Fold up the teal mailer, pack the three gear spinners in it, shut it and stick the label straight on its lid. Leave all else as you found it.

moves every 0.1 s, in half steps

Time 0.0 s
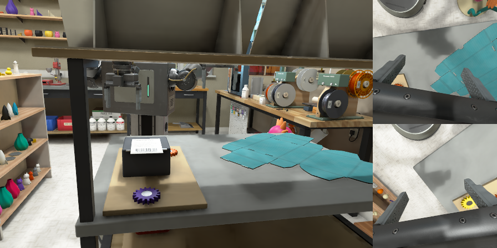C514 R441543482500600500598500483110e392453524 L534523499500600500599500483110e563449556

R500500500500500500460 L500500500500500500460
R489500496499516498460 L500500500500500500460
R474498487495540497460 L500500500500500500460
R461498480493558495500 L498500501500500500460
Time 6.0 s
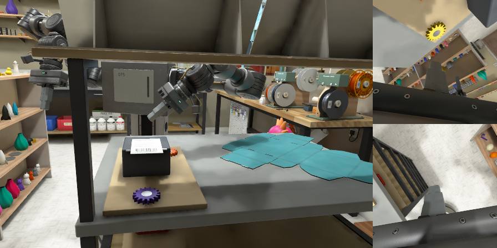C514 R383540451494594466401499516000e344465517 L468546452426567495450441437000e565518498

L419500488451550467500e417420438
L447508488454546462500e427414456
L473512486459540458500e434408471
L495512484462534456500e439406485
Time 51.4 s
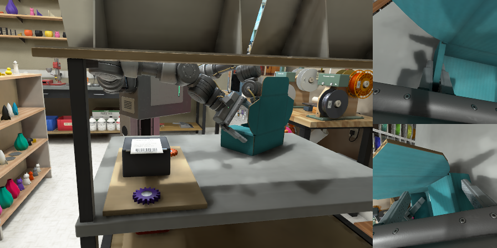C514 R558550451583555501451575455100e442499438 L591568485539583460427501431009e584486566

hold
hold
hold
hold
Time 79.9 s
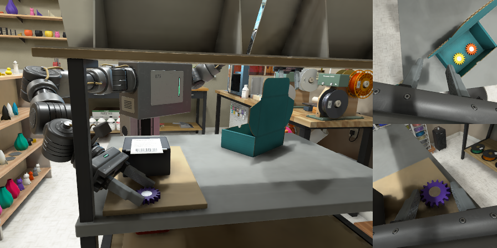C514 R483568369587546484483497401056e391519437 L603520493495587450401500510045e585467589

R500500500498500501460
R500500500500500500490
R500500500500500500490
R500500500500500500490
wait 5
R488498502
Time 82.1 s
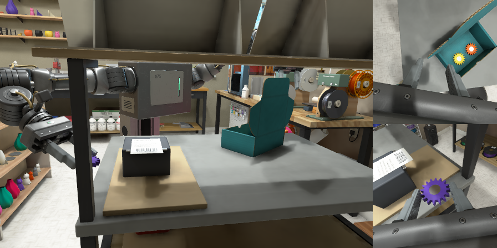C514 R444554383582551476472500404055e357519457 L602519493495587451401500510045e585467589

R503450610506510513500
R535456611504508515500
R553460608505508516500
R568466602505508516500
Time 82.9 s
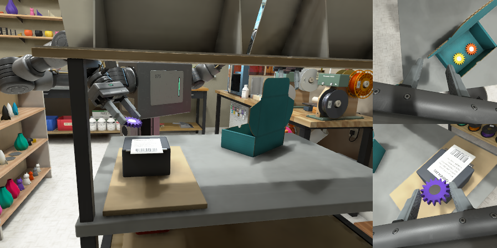C514 R466540422566569469458500409055e363511452 L602519493495587451401500510045e585467589

R611490559507518515500e635398436
R616498553508516514500e654402446
R619500546509518511500e663404464
R619504543507518509500e664406484
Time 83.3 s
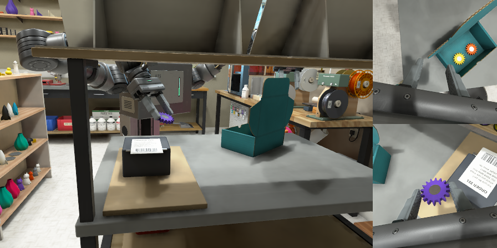C514 R489539433555576466447500415055e393491441 L603520493495587451401500510045e585467589

R618506542505516509500e663406506
R619506543503514508500e661416522
R617508545504514505500e657440530
R616510546504512505500e650462534
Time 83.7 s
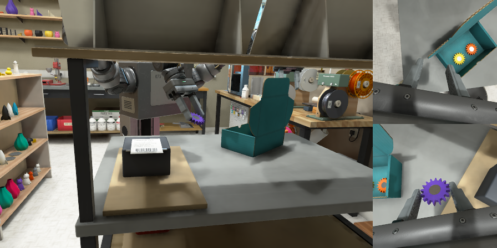C514 R512541441547580463438500421055e425475444 L603520493495587450401500510045e585467589

R616512549502512503500
R615514551501510502500
R613512555501508502500
R611512555501506502500
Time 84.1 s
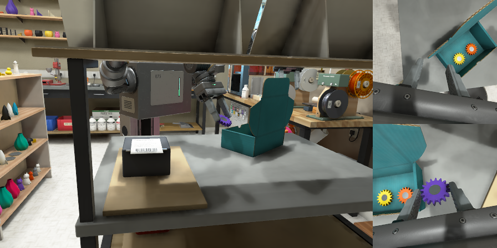C514 R536543451542582461433499426055e454472452 L603520493495587451401500510045e585467589

R611514555502506499500
R612514557500506497500e611510572
R608514555499506498500
R597510551499504498500
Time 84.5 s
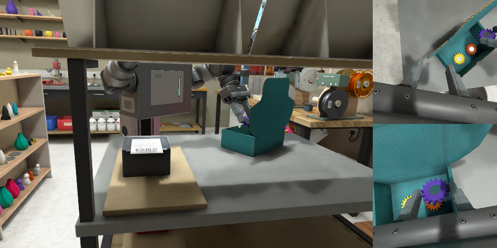C514 R558546462540582459429500429055e477474466 L603520493495587451401500510045e585467589

R578510543500504500500
R544506523
R516502508
hold
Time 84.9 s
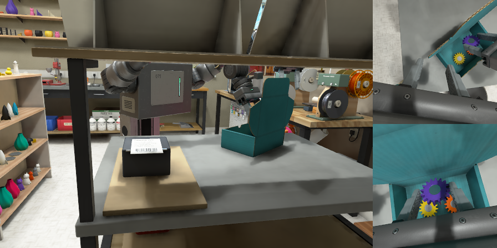C514 R569548468539582459428499431055e487477475 L603520494495587450401500510045e585467589

hold
hold
hold
R505534496500500500504
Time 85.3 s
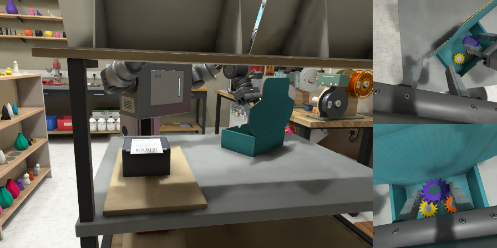C514 R569548467539582459428500431055e487477475 L603520493495587450401500510045e585467589

R508568494
R509590493
R509584493
R506566495
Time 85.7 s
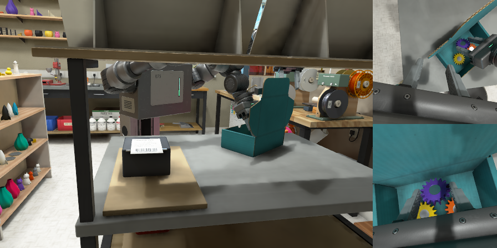C514 R571563466539582459428500431055e490487473 L603520493495587451401500510045e585467589

R502544499
R498528501499500498500
R497524502
R500518500500500500504
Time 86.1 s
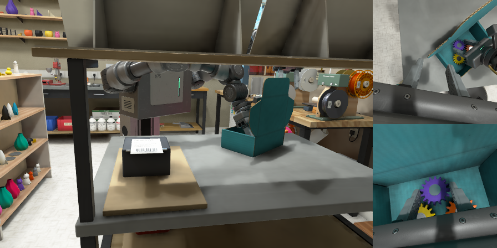C514 R571570466540581458428500431056e492491472 L602519494495587450401501510045e585467589

R502510496501500502500
hold
R500502500
hold
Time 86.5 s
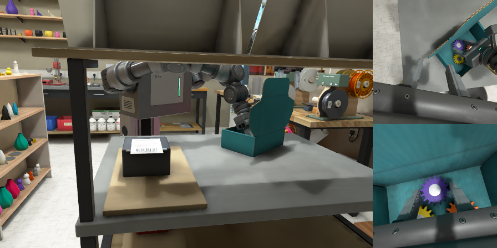C514 R571571466540582458428500431055e492492472 L603520493495587450401500510045e585467589

hold
hold
R498502501501500502510
L499502498
R497490500 L500516490
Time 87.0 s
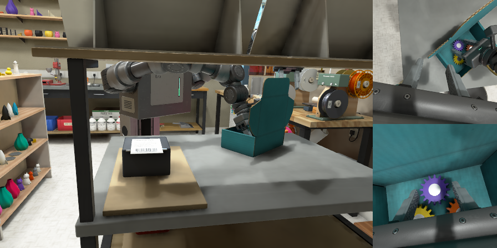C514 R571571466540582458428500431065e492492472 L603520493495587450401500510045e585467589

R497472500 L501528482
R493444501e485458504 L500524484
R487424500500500500480e478444505
R474416493 L498498501498502501500
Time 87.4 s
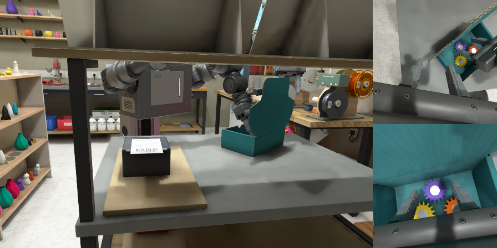C514 R569560466540582459428500431057e489485472 L603524491495587451401500510045e586469586

R459420484
R452424472500496500500 L499498498500500500500
R451428467501488502500
R451428465502470503500 L499500498
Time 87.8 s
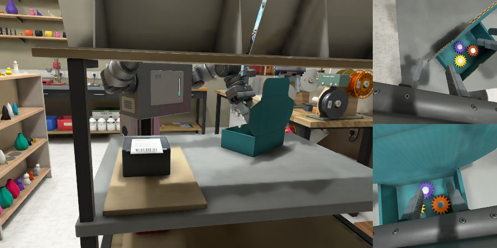C514 R560544461542582461432500427045e478475467 L603524490495587450401500510045e586469586

R449432462502452506500
R449434456502442506500
R451436452502440506500
R455438447504440505500e406488460
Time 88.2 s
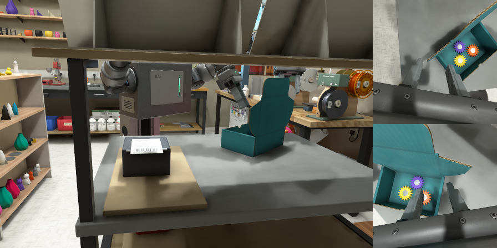C514 R550531452550584480465499406045e458470455 L602523491495587450401500510045e586469586

R461444442504440505500e426490472
R482458430502440506500
R503474426502444506500
R510490448501464504500
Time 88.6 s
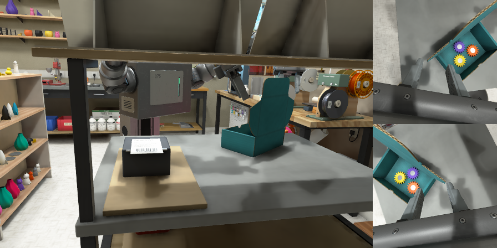C514 R547524438550587502503500400045e450470452 L602523491495587450401500510045e586469586

R507498479500484500500
hold
hold
hold
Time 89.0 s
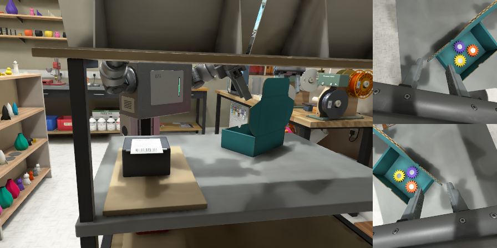C514 R547523437550586504507500400045e451470452 L602523491495587450401500510045e586469586

hold
hold
R501502502 L503502500
hold
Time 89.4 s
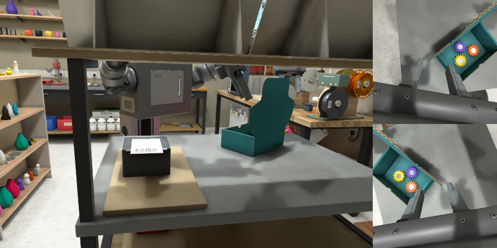C514 R547524437550586504507500400045e451470452 L603524491495587450401500510045e586469586

hold
hold
R511522501 L497522487
R524544504500500500488 L496544475500500500488
R531556503 L496556470
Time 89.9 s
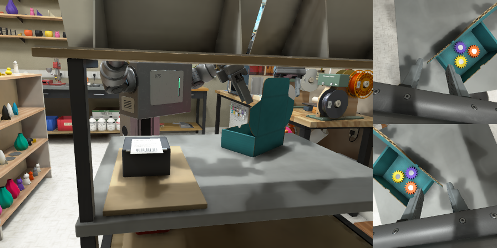C514 R549528438550587504507500400045e453472452 L602528489495587450401500510042e587471584

R528550500500500500477 L499550473500500500480
R518532501 L498532481
R508514504500504500500 L497514492500498500500
R499502508500520500500 L491504502500482500500
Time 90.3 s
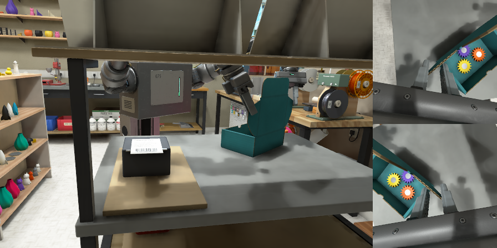C514 R553535438550587503506500400023e457476451 L602535485495587450401500510022e587475581

R494502512500538500500 L488504507500462500500
R491500517499554498500 L483502511497444500500e497484515
R487500523498566497500 L479502512496434498500e489480506
R490502526496570495500 L475502510495430497500
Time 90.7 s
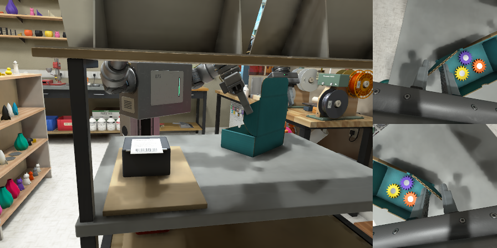C514 R551535441548586486473499404023e456475452 L599535487513586451403501476023e587473583

R493502526498570494500 L473502508495430497500
R497502531497566492500e543478538 L471502505493434498500
R497502535495562491490e547470549 L467504503490438497490
R502504537495542491500e539474543 L463504499489458496500
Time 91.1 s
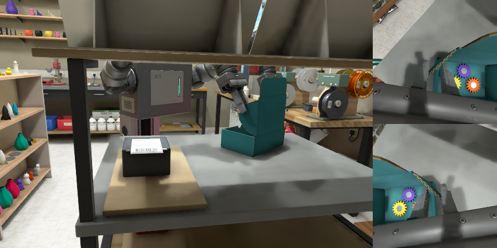C514 R550536446541583463433499426022e463471458 L594535488535584458423500436019e581469576

R506504536495524491477e529478536 L463504496491476495481
R508504529495512494500e522484528 L470504491493488495500
R509502521496512495500 L478504492496488495500
R504502512496514495500 L486502496498486497500
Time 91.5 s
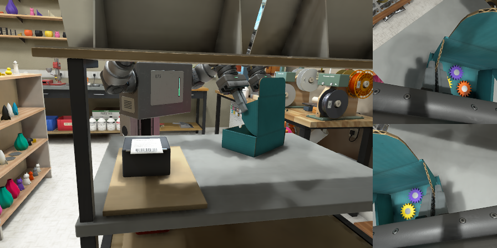C514 R552536453540580456425501434002e469467464 L587536486543580458431499427002e577468571

R503502508496516495500e520490525 L492502496496484498500e477490480
Re513490520 L495502497e483490488
hold
R502498499500502500500
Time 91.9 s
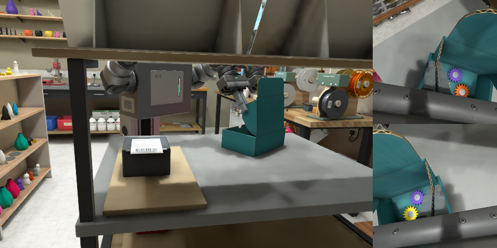C514 R552537454538579452420502439002e471466468 L586536486547579460437499423002e573467568

hold
hold
R492508509488500489500 L492508506490500490500
R486514514477498477500e495490507 L487516516478502479500
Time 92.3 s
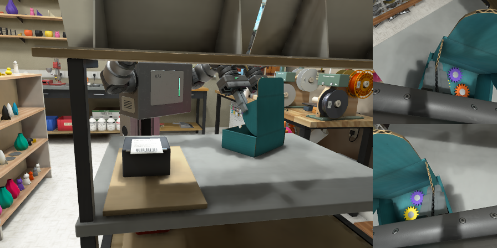C514 R552537454539577450420502440002e471466468 L586537486549577459437498423002e573467569

R481522518470494472500e500482516 L482522522472506471500
R480522516470490475500e511490520 L485524522475510472500e495498497
R480526513467488475500e527504522 L488528520475512469500e478492479
R480528511466488476500e548510541 L489530519474512467500e467502462
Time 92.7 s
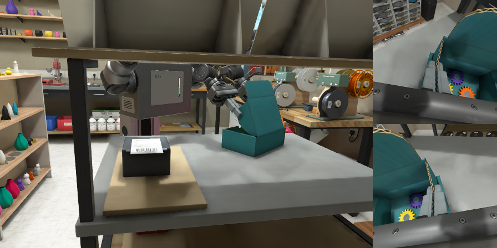C514 R548542458556556438424503435002e473465471 L582541490560556442432498427002e572467568

R483528508467488478500e563506563 L491528517478512469500e458506447
R488522507472490484500e567506574 L494524515482510474500e445508441
R494512505483494491500e544506552 L497514510490506485500e460502460
Le482500484
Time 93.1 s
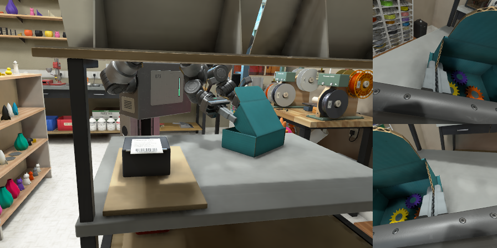C514 R546546459566536434430499429002e485466483 L581546493564536432426501432002e563468557

hold
hold
L500502500
hold
hold
R499498498
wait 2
R500498500502502499500
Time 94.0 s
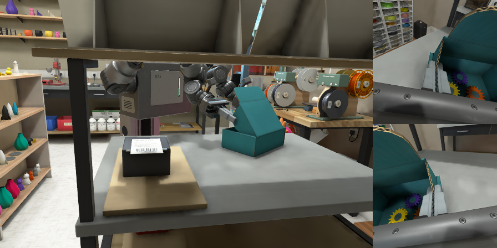C514 R545546459566536434430498429002e485466483 L581546493564536432426502432002e563468557

hold
hold
L496494508504500505515
L491484517509500511500
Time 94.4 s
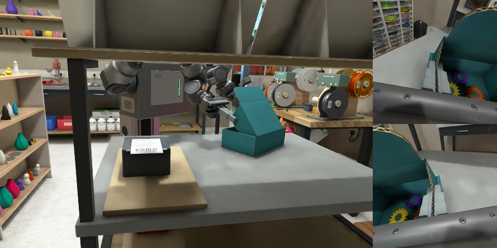C514 R545546459566536434429499429002e485466483 L581546494563537432426502432005e563467558

L488466530519500521500
L490454539525502528500e544442613
L507438541520512538500e577454664
L523426535508524545483e604492701
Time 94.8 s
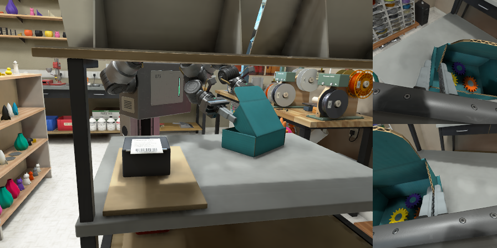C514 R545546459566536434429499429002e485466483 L580537500554556437425498434017e572457579

L528416513499530550500e601526691
L520408489496534552500e571538640
L499412460497534554500
R496500495 L477424442497534551500
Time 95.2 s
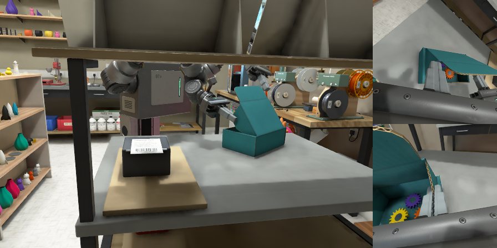C514 R546546460566536434429499429002e485466483 L583520500517568429418469451000e588462608

L452452433497534551500
L436480433497532551500
L426500433499526544500
L424508437499520531500
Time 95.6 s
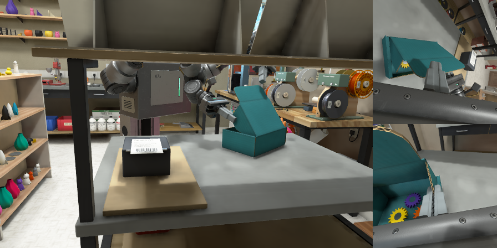C514 R545546459565536434429498429002e485466483 L572514486478567429425442469000e591470600

L432520470499512518500e504522466
L448532506
L468540528
L478548530
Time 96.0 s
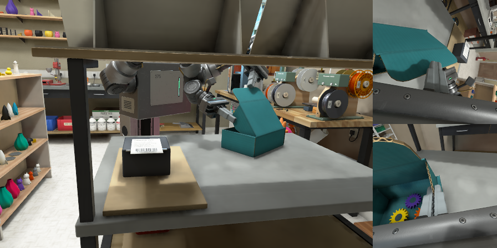C514 R545546459566536434429499429002e485466483 L561519484469564430428436473000e593474597

L488554520
L492560509
L500558500
L506556495
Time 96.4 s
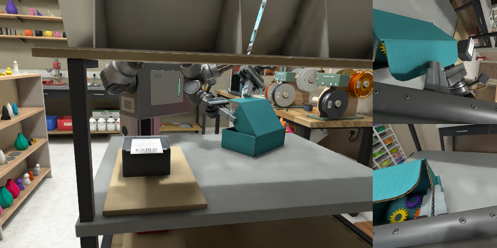C514 R545546459566536434429499429002e485466483 L559529487469564430428436473000e596479597

L508538497
R500498503500500500515
R489494509505500503500 L498498504
R477490516509498508500 L493484508e492480506
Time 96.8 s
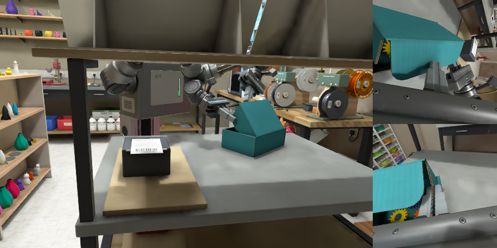C514 R545546460565537434429499429011e484465483 L559533486469564430428436473000e597482597

R461484521519492518500 L495478507
R451480519528488529500 L495482504
R452460482532490531500
R467446442531498529500 L496498501
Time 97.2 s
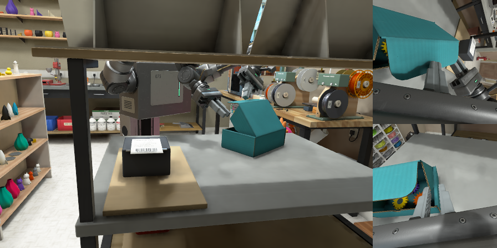C514 R536541462561557445433499426017e464457471 L559529488469564430428436473000e595479598

R517450422527504527500e416498446 L494510505
R575468430526506526540e504514489 L490518510
R615498452526508526540 L493528513
R626522471526508526540 L494532515
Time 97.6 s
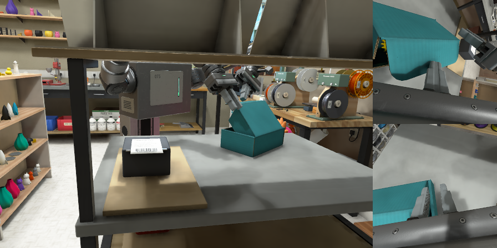C514 R547534448547576455430500428029e459459465 L556532489469564430428436473000e596480598

R619550495520506522540 L493534513
R610568510514504514540 L489532512
R605582519506504508540 L492520506
R600580520502502503528 L495508504
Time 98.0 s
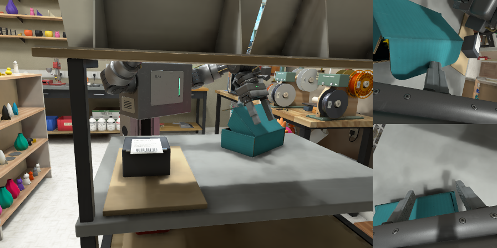C514 R569546448536586463428500431087e484473475 L555538491469564430428436473000e598483599

R567556516
R529526508
hold
hold
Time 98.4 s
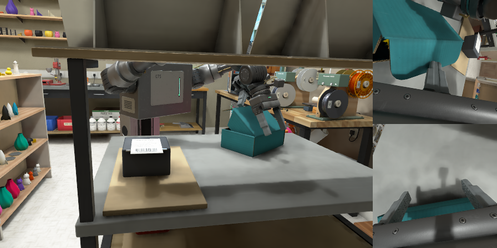C514 R578553450535586463428500431100e493481480 L555538492469564430428436473000e598483599

hold
hold
hold
hold
R500502500
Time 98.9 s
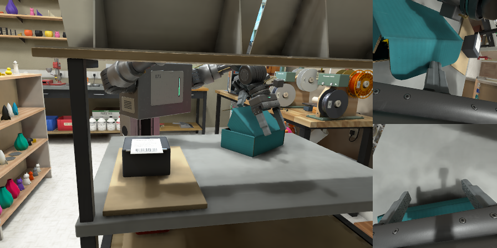C514 R578553450536586463428500431100e493481480 L555538492469564430428436473000e598483599

hold
hold
hold
R494522505502502503500 L501504502
R487542510507502505500 L501508502500502500500
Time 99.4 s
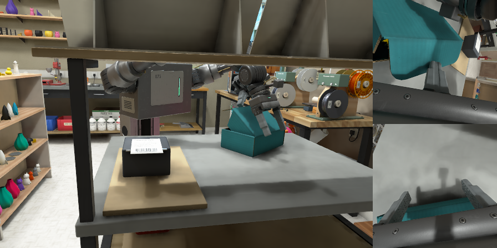C514 R578554450535586463427500431100e493482480 L555538492469564430428436473000e598483599

R489542512507502505500 L503514500
R492524506 L505516496
R497510502501500502500 L508520494
L510520490
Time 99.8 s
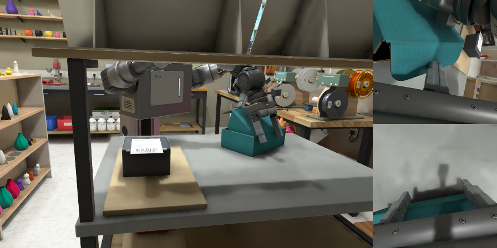C514 R576560452532588466427500432100e493485478 L555541491468564430428436473000e598485598

L513522484
L516520482
L518518481
R500502503 L518516481
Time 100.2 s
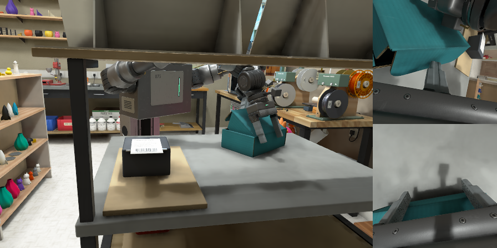C514 R576560451532588466426501432100e493485478 L558545489468564430428436474000e599488596

R500502503496498498500 L515516483
R501500502493498495500 L512514486
R501500502489498493500 L507516492
R503500500486498488500 L500518497
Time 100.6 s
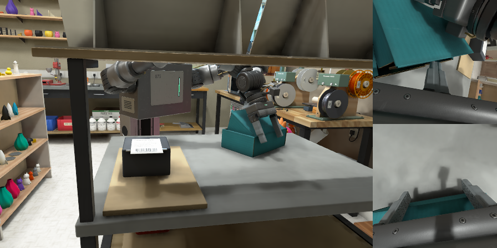C514 R576560451535586462427500432100e492484478 L560548487468564430428436474000e599490595

R501498502483498485500 L495522504
R500498500483498485500 L492522506e503506500
R501500502490498490500 L495514504
hold
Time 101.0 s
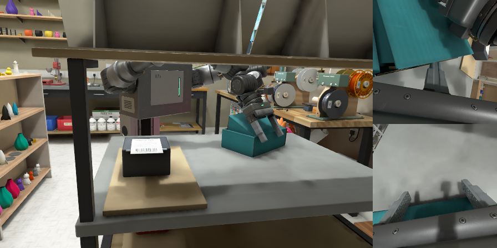C514 R577559451543578454427500432100e490482476 L559552488468564430428436473000e600492595

hold
L500500497
hold
R499502498497500500500 L500496510
R499502493496504498500 L498488532
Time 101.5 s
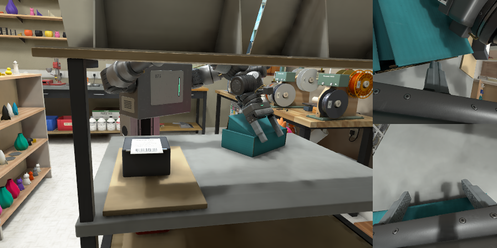C514 R577559451543577454426500432100e490482476 L559552489469564430428436473000e600492595

R500502490492504493500 L506476562
R502500493484502487500 L520464586
R503496495477500480500 L526468577e507486589
R503496495473500476500 L516482543e501490550
